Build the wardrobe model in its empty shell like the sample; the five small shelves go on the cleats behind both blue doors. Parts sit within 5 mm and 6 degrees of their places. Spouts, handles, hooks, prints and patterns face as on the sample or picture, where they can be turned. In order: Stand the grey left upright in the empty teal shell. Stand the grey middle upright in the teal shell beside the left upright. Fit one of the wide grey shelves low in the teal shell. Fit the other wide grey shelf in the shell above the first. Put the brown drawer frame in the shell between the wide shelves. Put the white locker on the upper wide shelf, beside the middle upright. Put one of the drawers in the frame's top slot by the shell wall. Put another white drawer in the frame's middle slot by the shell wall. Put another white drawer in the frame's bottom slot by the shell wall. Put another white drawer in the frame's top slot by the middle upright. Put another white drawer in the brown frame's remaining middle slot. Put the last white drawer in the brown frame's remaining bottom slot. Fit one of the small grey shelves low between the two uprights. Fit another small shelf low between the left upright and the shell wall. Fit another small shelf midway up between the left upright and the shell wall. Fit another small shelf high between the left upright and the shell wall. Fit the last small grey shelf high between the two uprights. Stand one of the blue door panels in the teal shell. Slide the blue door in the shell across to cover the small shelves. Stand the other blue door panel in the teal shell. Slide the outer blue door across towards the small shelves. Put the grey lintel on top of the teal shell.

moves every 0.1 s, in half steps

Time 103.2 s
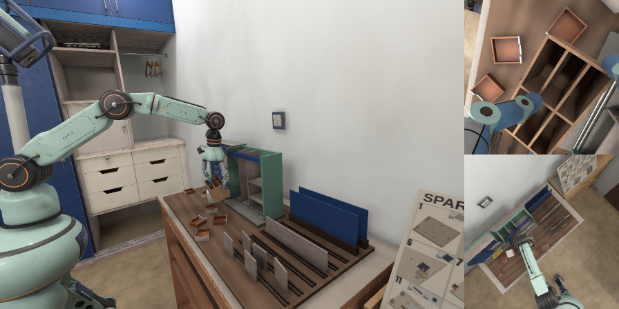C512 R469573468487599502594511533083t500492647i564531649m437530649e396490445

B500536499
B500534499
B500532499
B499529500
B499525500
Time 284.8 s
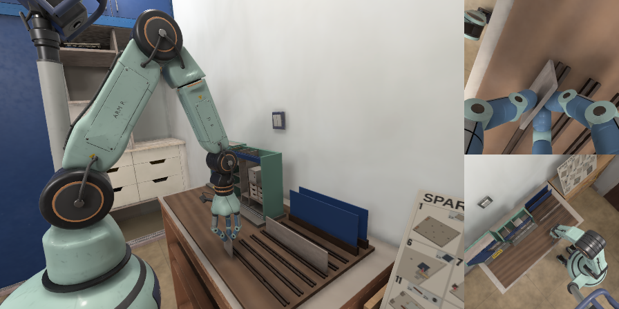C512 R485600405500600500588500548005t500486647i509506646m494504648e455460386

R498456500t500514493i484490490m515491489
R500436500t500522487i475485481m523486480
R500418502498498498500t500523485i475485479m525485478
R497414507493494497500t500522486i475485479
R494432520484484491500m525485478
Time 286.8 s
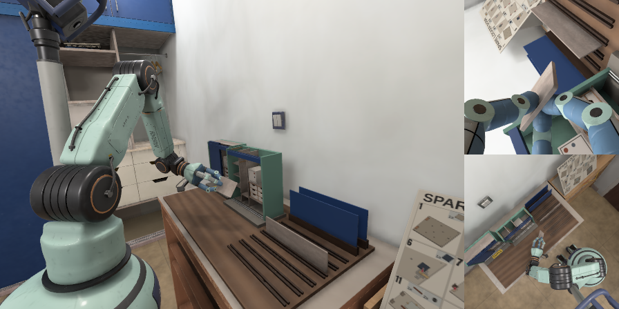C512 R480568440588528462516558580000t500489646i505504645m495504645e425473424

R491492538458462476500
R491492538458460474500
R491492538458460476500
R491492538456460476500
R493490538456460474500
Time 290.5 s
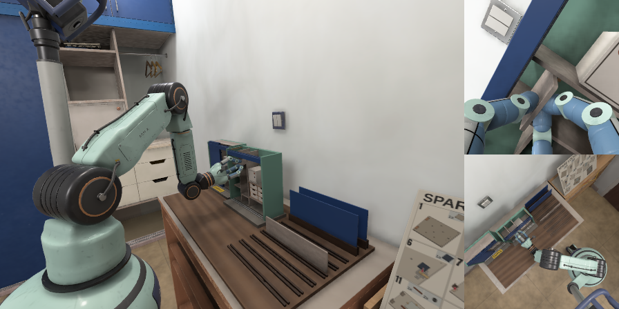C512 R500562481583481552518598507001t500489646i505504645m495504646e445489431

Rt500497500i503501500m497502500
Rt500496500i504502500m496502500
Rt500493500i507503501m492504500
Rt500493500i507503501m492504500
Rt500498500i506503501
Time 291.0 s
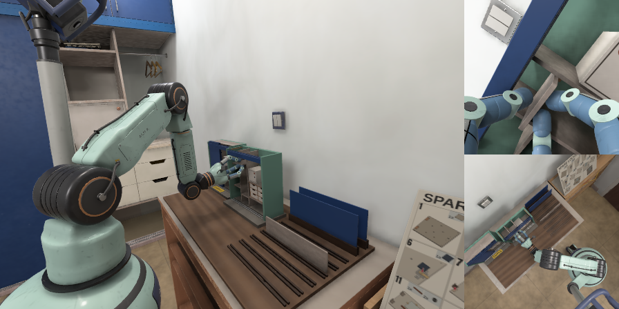C512 R500562481583481552518598507016t500481646i512508646m488508646e445489431

hold
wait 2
Ri501500500
hold
R500498500
hold
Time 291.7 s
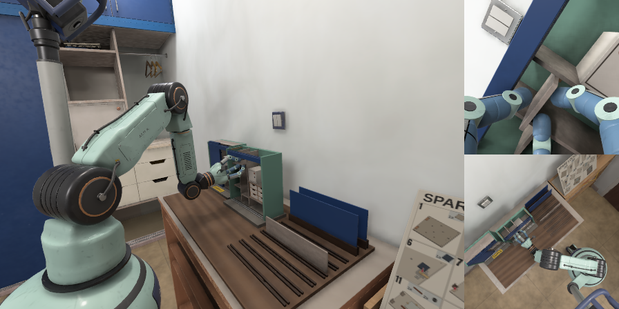C512 R500562481583481552518598507021t500481646i516509646m484509646e445489431

hold
hold
R493500495
R486500491
R482502489
R482504489500500498500
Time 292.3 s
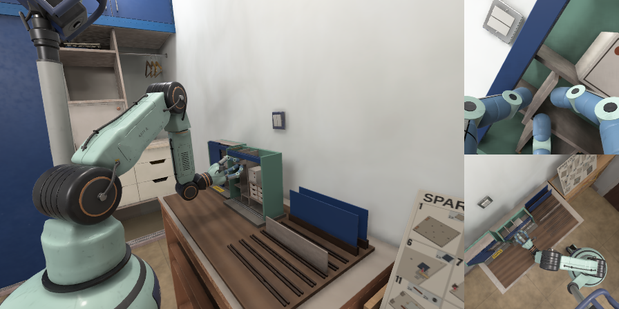C512 R498562479583481552518598507021t500481646i516509646m484509646e444489431

R486512493
R495520497500500500500
R507516505
R518506509
R523502512
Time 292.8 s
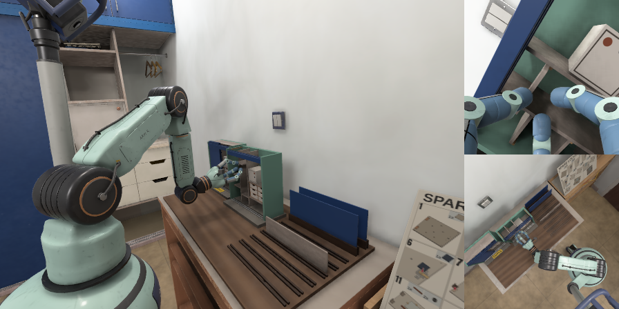C512 R498565479583480552519598507021t500481646i516509646m484509646e444492433

R521502512
R516502511
R512500508
R507500503
hold
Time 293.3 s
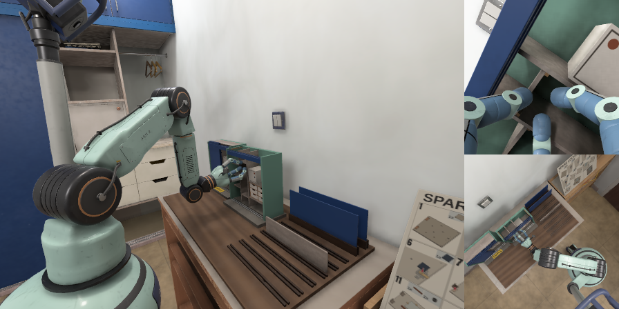C512 R502565482583480552519598507021t500481646i516509646m484509646e446493433

hold
hold
R486500493t500501499i498498499m502499499
R470500484t500506497i492495496m508495496
R456498476502502502500t500502499i497498499m503498499
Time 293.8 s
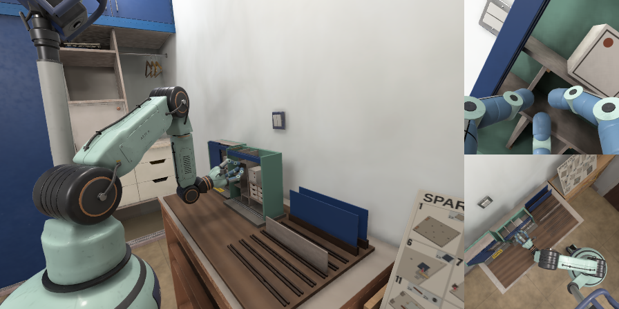C512 R498565479583481552519598507013t500484645i512507644m488507644e445492433

R450498473505506505500t500507498i491495496m508495496
R458494476513516514500t500510496i487493493m512493493
R469490478523526522500t500496502i504502502m496502502
R480484480532534528500t500493503i508505504m492505504
R492480481535540532500m492505505
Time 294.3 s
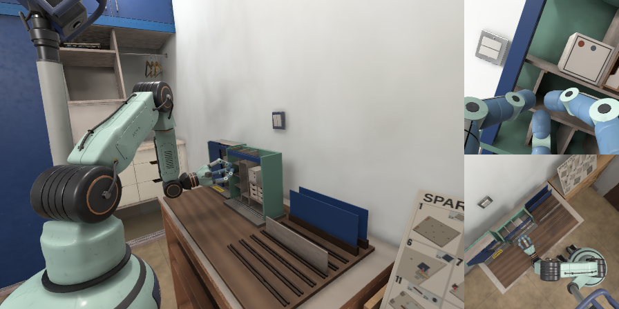C512 R489563472594488531504597523013t500484646i512507645m488507645e432487434

R502470479535542534500
R507464476535540534500m498501501
R515458474536540536500
R523454473536540536500
R531450471535540534500
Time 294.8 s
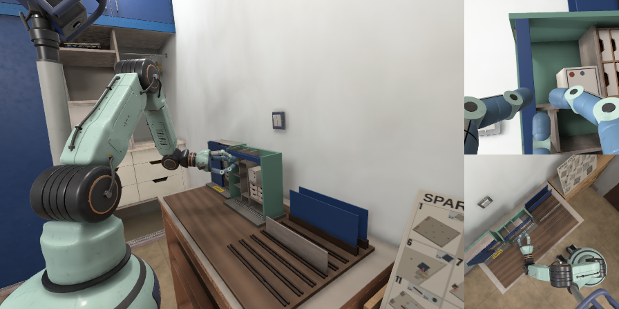C512 R493553464599515495490583555019t500482646i515508646m485509646e427472423

R537450470533540534500
R543448469533540534500
R545448471535540532500
R549448470535540532500
R553450469535540534500
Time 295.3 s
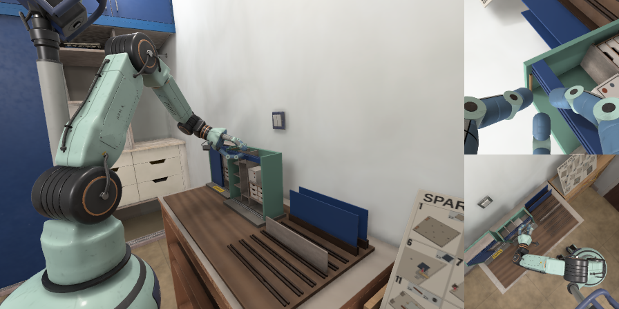C512 R504540455581550471494557582019t500482646i515508646m485509646e432461407

R555454471535538534500
R557458470533538534500
R562462471533540534500
R562470473535540532500
R562476475535540532500
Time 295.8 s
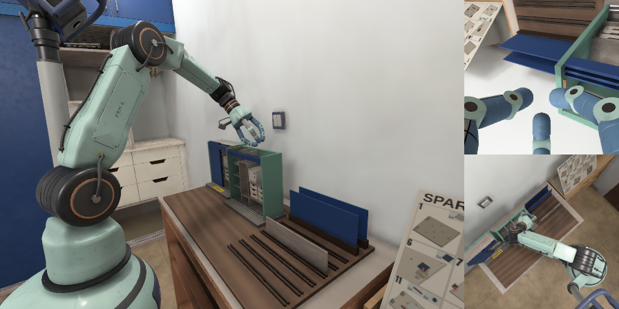C512 R519531447549582469515528595019t500482646i515509646m485509646e441458398

R560484476533538532500
R561494480535538534500
R560502482535540534500
R558514486535540532500
R557526489535538532500
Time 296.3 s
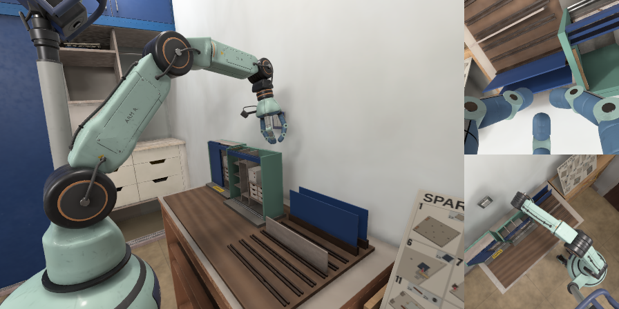C512 R534532443512599488545506589019t500482646i515509646m485509646e458466397

R554538493535538532500
R550550496535540532500
R545566501535540534500
R542580506537538533500
R535592509535536530500
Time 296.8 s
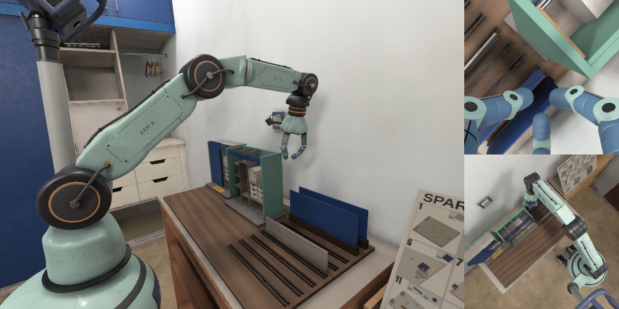C512 R546549445482596522573498568019t500482646i515509646m485509646e478482393

R527596513530534527500
R519598515525530524500
R513590512520522518500
R507574507512512510500
R503550504507504503500
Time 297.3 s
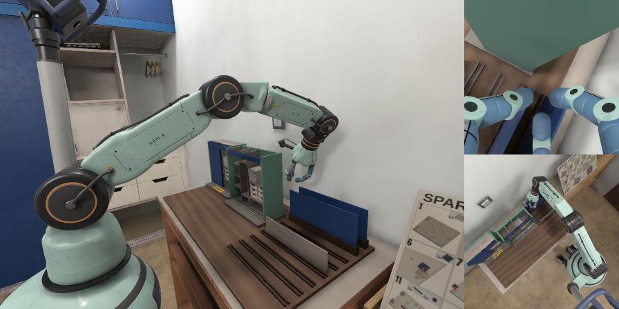C512 R550571448474587542586501552019t500482646i515509646m485509646e489494390

R498526502502502500500
hold
hold
hold
R500518500
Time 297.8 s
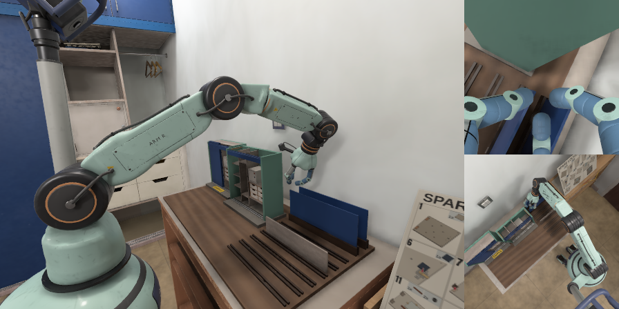C512 R550573448474586543586500551019t500482646i515509646m485509646e489495390

R500534500
R498540500
R498538500
R500534502
R500530500
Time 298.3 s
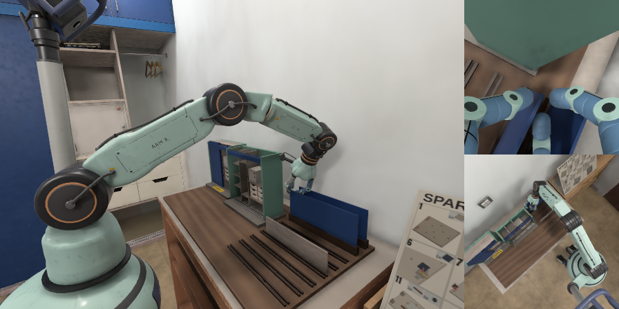C512 R550583449474586543586500551019t500482646i515509646m485509646e491499391

R500526500
R500522500
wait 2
R500500500
hold
Rt500504500i497498500m504498500
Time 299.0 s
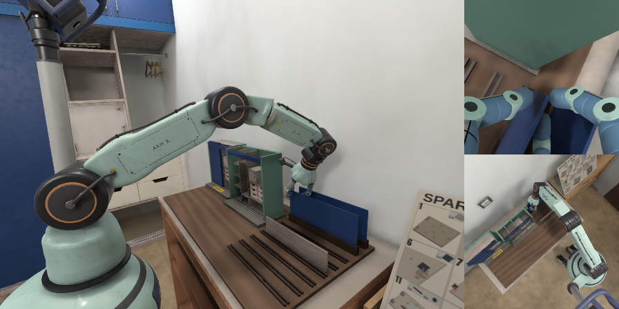C512 R550587449474587543586500551019t500482646i515509646m485509646e492501391

hold
R498500498t500504500i496498500m504498500
Rt500504500i496498500m504497500
Rt500504500i496498500m504497500
Rt500504500i496498500m504497500
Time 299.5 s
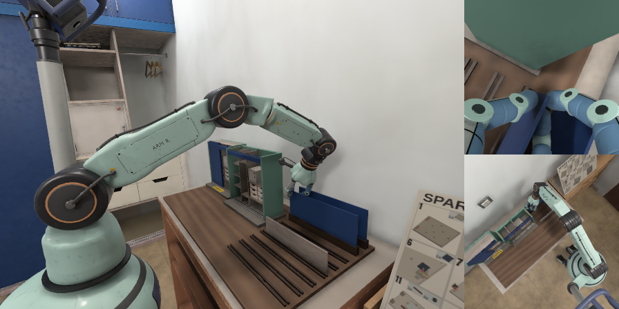C512 R550587448474587543586500551008t500488647i510506646m490506647e491500391

Rt500499500i496497500m501500500
Rt500499500i496497500
Ri496497500
R500496500t500504498i498498498m503498498
R505480493498500498500t500507497i495496496m508495496
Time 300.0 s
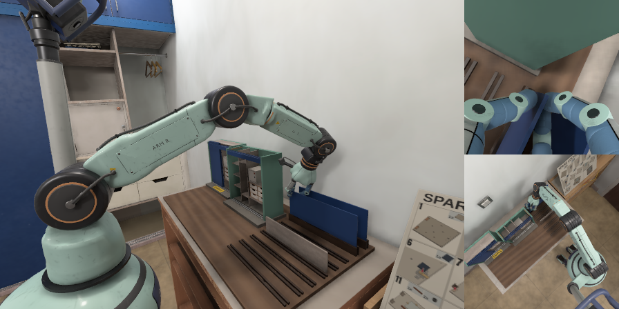C512 R550587448474587543586500551005t500487647i506504647m491506647e491500391

R509460484495500497500t500511495i492494493m511493493
R512442477491500496500i491494494m511493494
R515432473486500493500
R517428472481500487500
R517432472477500486500i491494494
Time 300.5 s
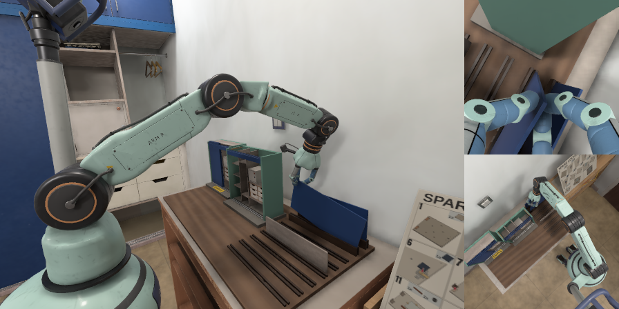C512 R553571442480592534586500551001t500489646i506504646m494504646e488493389

R515436474473500485500
R516440476470500484500
R514446477470500484500
R514452477470500484500
R512460479470500482500
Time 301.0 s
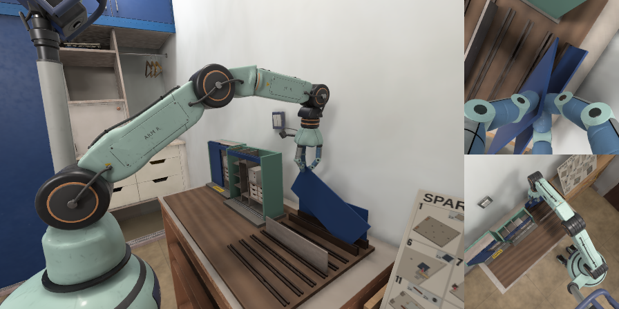C512 R558556434494599509586501551001t500489646i505504646m494504646e483487392

R511464482470500482500
R507470486472500483500
R506478491477500486500
R505486495486500493500
hold
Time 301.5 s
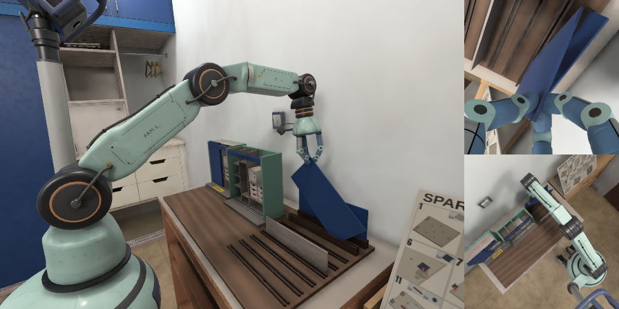C512 R560549430507599487586500551001t500489646i506504646m494504646e480486396

hold
hold
hold
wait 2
R498502498
hold
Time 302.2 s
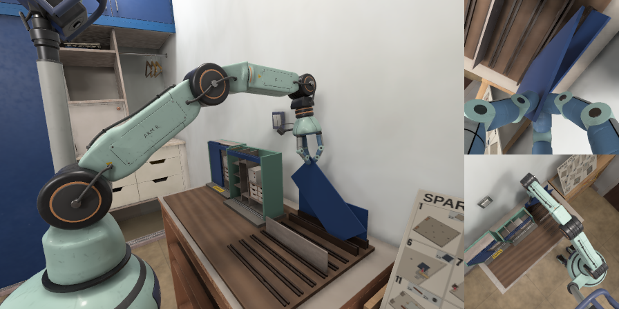C512 R560549430507599487586501551001t500489646i506504646m494504646e480486396

hold
hold
R505496497504500501500t500511494i488492492m512492492
R507490493509500504500t500518490i480488485m520488485
R506478491512500508500t500522486i475485479m525485479
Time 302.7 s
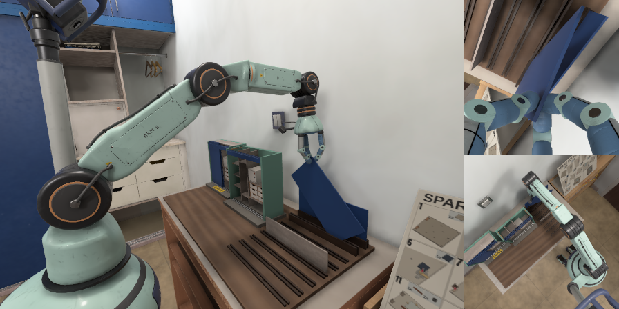C512 R561548429505599491586500551000t500489646i505504645m494504645e481486395

R505466493514500509500t500522486i475485478m525485478
R500452498516500509500t500522486
R492440500518500511500
R473436497526500515500m525485479
R458440492535500520500
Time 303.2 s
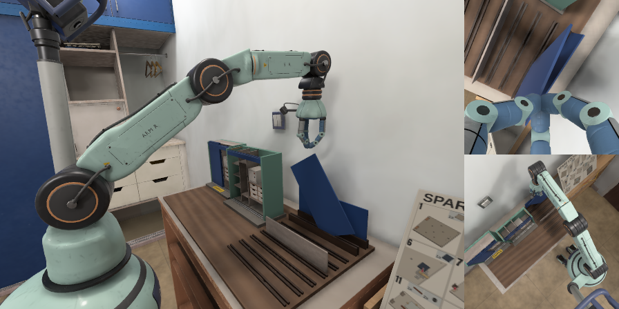C512 R557534429494599510586500551000t500493644i505502645m495502644e482485390

R445442491539500523500t500518488
R436442488540498525500
R443454489531498520500t500500502i499500502m501500502
R470476494
Rt500501502m502500502
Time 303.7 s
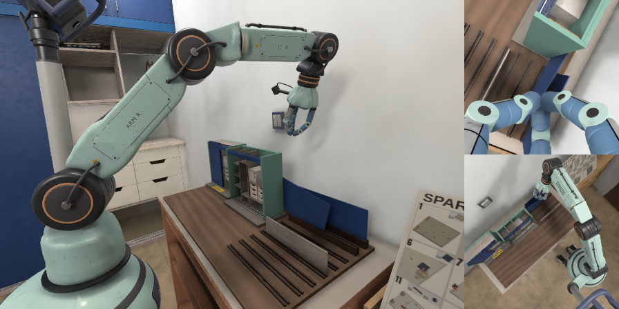C512 R544522427480592534586500551000t500491647i507503647m493503647e475472380

R500502502t500505500
R500502500t500505497i493497496m507497496
Rt500506497i492496496m508496496
hold
R503508504t500505498i494497497m506497497
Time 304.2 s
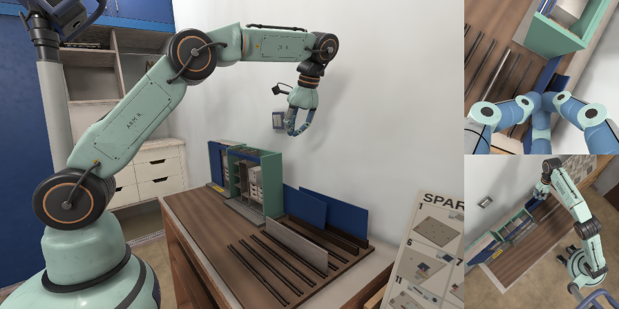C512 R545523427479592534586500551000t500492647i506503648m494503648e476473380

R507530513502500502500t500500499i499500498m501500498
R511556522504500501500t500494499i506504499m494504499
R516578529505500503500t500491499i509505499m491505499
R519592535505500503500t500492500i508505500
R520596537507502503500
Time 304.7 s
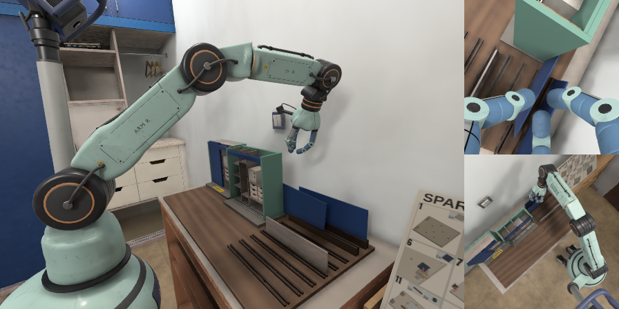C512 R548541435477590537586500551016t500483647i514508646m486508647e480479383

R518596537507502503500
R517594535507500503500m499501500
R519594533507500503500
R515586524
R507572515
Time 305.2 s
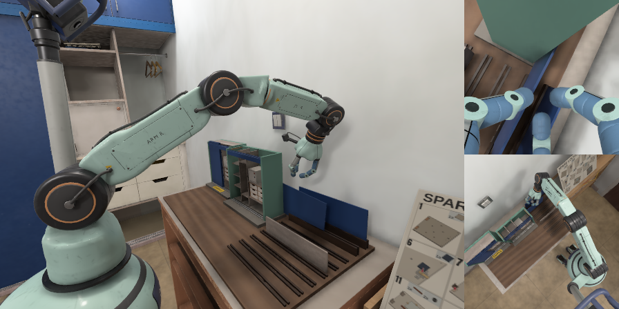C512 R553566443475587542586501551019t500482647i515509647m485509647e489492387

R502558508502500500500
R500536502
R502516498
hold
R500500500
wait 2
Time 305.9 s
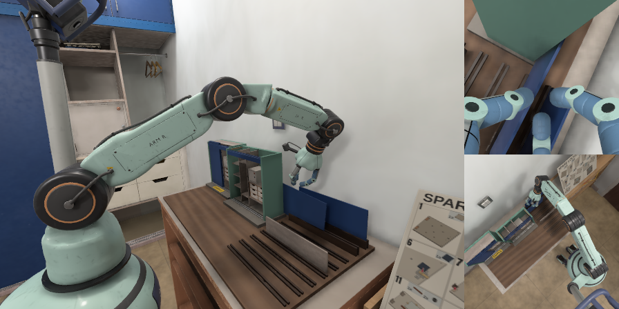C512 R553572444475587542586500551019t500482647i515509647m485509647e490496388

hold
hold
R500498500
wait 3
R500514500
R502530498
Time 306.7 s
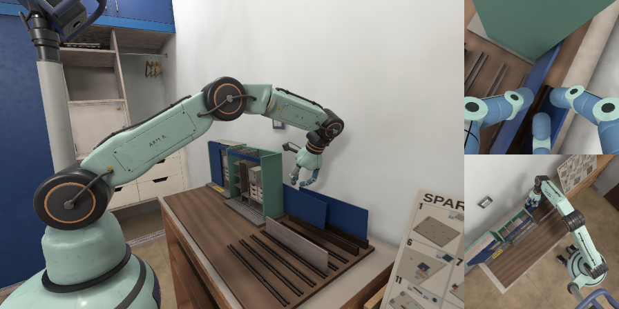C512 R553573444475587542586500551019t500482647i515509647m485509647e490496388

R502538498
R502536498500502500500
R500530498
R500528498
R500524500
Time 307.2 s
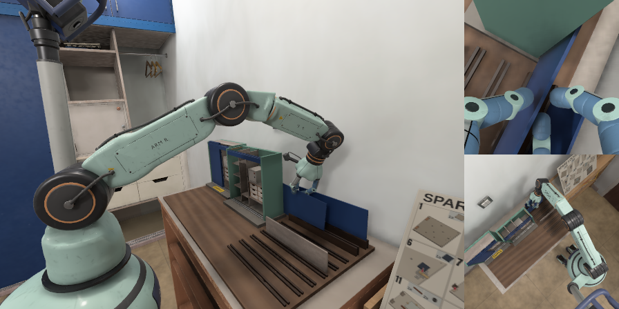C512 R553582443475587543586500550019t500482647i515509647m485509647e492499388

R500520500
R500512500
hold
hold
Rt500505500i495497500m505497500
R498500500
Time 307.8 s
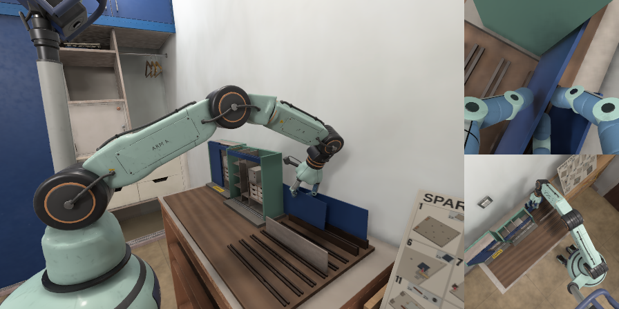C512 R553585443475587543586500550018t500483647i515508647m485509647e493500389

Rt500505500
R498498498t500506500i495497500m505497500
Rt500505500i495497500m505497500
Rt500501500i497498500m505497500
Ri500499499m506496499
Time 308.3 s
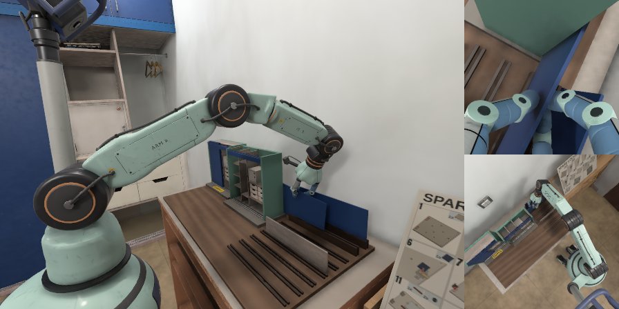C512 R553585443475587543586500550005t500489648i508506648m492506648e492500388

Rt500509496i492494495m508494495
Rt500517491i484490489m514491489
R502498500t500521488i478487484m520487483
R505494495t500519489
R512494479500498502500
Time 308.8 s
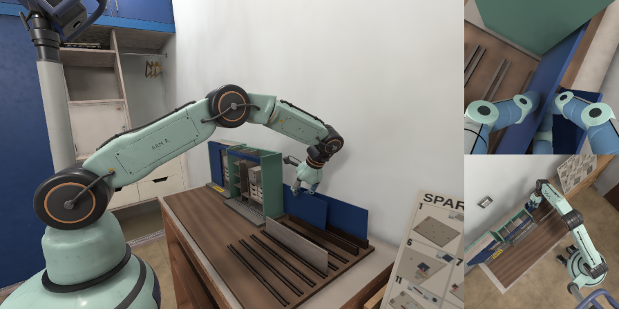C512 R553584443475587542586500550000t500490647i506505646m495505646e492500388

R520496465
R528500456500500500500
R529500451
R531500449
R531500449
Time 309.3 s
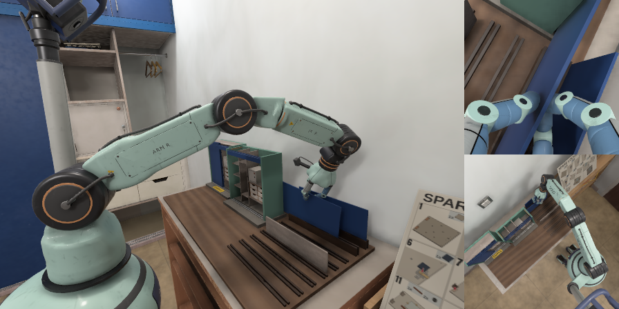C512 R560584431475587542586500551000t500490647i506505646m495505646e496504382

R529500449
R527502454498500498500
R522510465493500495500
R516514476489500494500
R508514488491500496500
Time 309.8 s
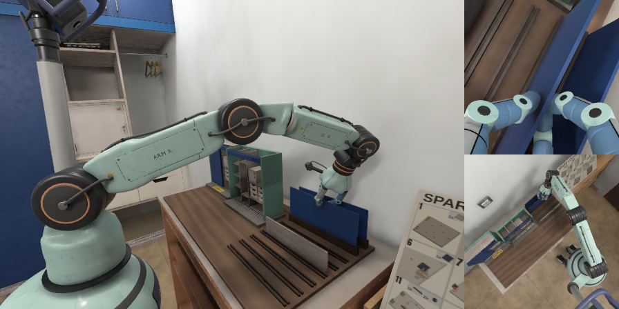C512 R567586420477589538586501551000t500490647i506505646m495505646e499509378

R503510495495500497500
R500506498
hold
hold
hold
Rt500510495i490493493m510493493
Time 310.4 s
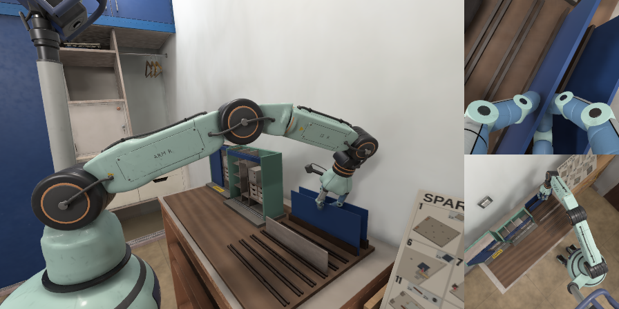C512 R567587419478590536586501551000t500490647i506505646m495505646e499509378

Rt500500501i499500500m501500500
Rt500498500i502501500m498501500
Rt500496500i504502500m497502500
R498500502t500493499i507503500m493504500
R499500504t500493499i507503500m493503500
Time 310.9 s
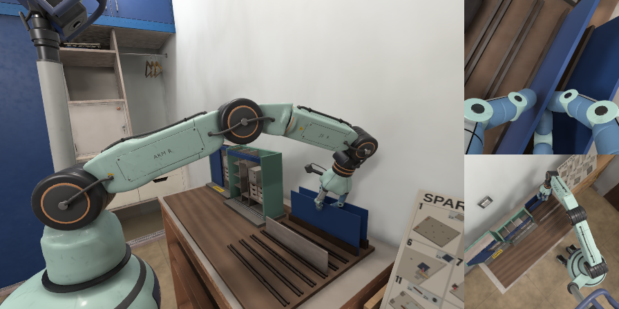C512 R567587420478590536586501551011t500484647i511507646m490508646e499509379

R499500506t500496499m494502500
R496500509m496501500
R491500518t500501500
R485500527
R479500537
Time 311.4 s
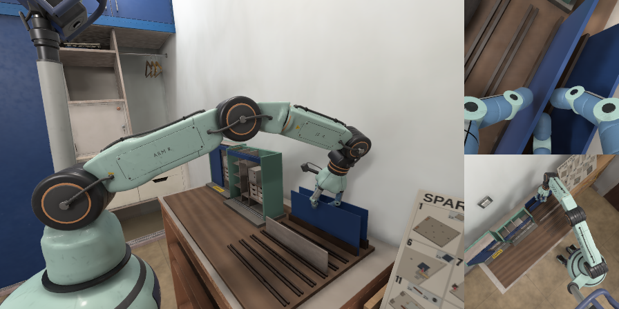C512 R564587424478590536586501551019t500482647i515509646m485509646e498507381

R474500542
R474500544
R473498546
R474500544
R472500544
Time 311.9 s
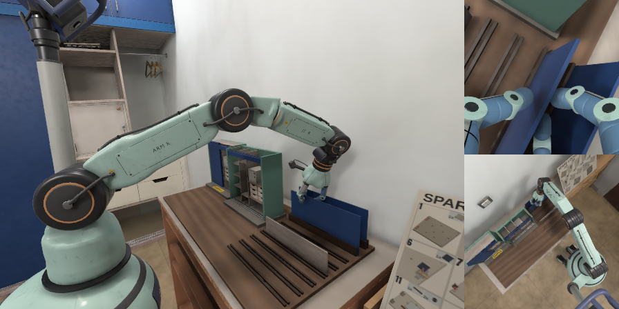C512 R557587436478591536586501551019t500482647i515509646m485509646e494503387

R474500544
R474500544
R479500537
R483500528
R491498516
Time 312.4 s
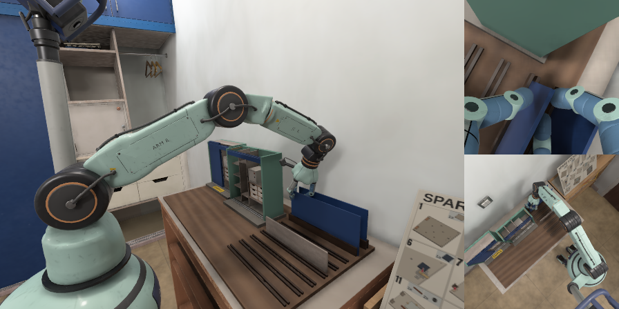C512 R551587446478591536586501551019t500482647i515509646m485509646e491500392

hold
R500500500
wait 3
Rt500505500i497497500m504497500
R498500498500502498500
Rt500505500i496497500
